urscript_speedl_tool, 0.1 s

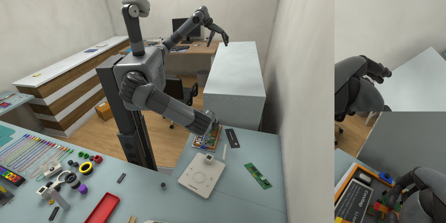R 208 840 908, 0 100 0, 56 0 83, 0, tips 16 36 108, 25 57 110, 6 44 64, -13 42 57. L 295 352 1209, 0 100 0, -98 0 21, 96, tips 17 13 122, 29 -106 123, 6 -107 125, -18 -107 121. Base. Camera 877, -7 58 81, 99 12 0

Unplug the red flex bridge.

speedl(in_tool([0.097, -0.021, -0.016, 0.00, 0.00, 0.00]), a=5) # right
rq_move(255) # right
set_thumb([0.000, 0.000, 0.000]) # right
set_index([0.000, 0.000, 0.000]) # right
set_middle([0.000, 0.000, 0.000]) # right
set_ring([0.000, 0.000, 0.000]) # right
speedl(in_tool([0.000, 0.000, 0.000, 0.00, 0.00, 0.00]), a=5) # left
rq_move(0) # left
set_thumb([0.000, 0.000, 0.000]) # left
set_index([0.000, 0.000, 0.000]) # left
set_middle([0.000, 0.000, 0.000]) # left
set_ring([0.000, 0.000, 0.000]) # left
set_base([0.000, 0.000, 0.00])
